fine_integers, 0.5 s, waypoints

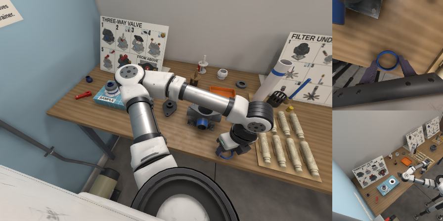R 503 -146 834, 0 0 -100, 53 -85 0, 57. Base. Camera 243 21 1333, 60 18 -78, 28 -96 0
50265,-14622,83413,-30206,-8584,-87,5730,0,0,0

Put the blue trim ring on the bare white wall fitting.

50153,-13343,89801,-30208,-8584,-87,4900,0,0,0
